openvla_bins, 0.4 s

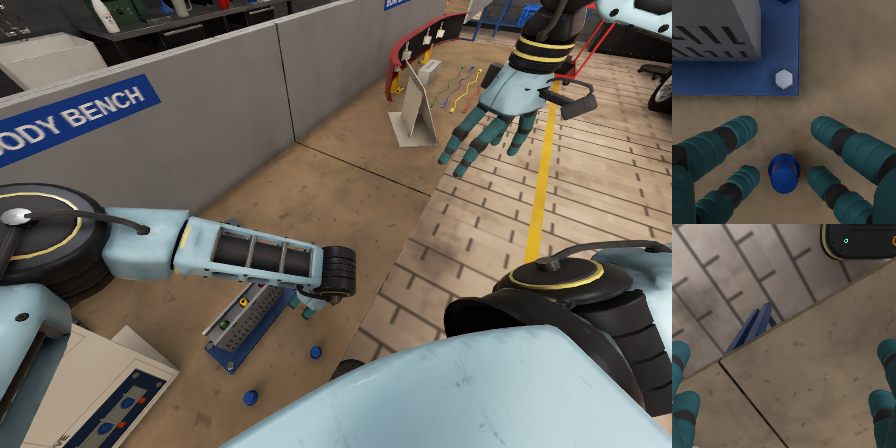R 258 -127 401, 0 61 79, -90 35 -27, 112, tips 19 -66 131, 19 66 131, -19 66 131, -19 -66 131. L -63 169 538, -28 42 86, 55 -66 51, 32, tips 19 24 131, 19 -24 131, -19 -24 131, -19 24 131. Base. Camera 569, 0 -61 -79

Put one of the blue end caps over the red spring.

128 128 128 128 128 128 255 128 128 128 128 128 128 128 128 128 128 128 128 128 128 128 128 128 128 47 128 123 128 128 133 127 128 133 127 128 122 127 128 128 128
